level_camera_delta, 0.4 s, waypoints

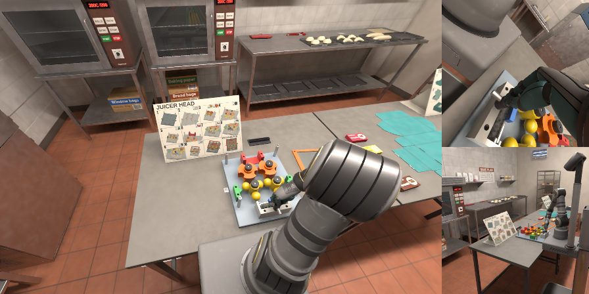R 213 597 274, 0 100 0, -99 0 -14, 0, tips 12 34 105, 18 41 105, 3 41 105. Base. Head -12 47. Camera 713, 0 73 68, 100 0 0

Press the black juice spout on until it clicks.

R498516499t501505498i499498499m500499500 B500500500
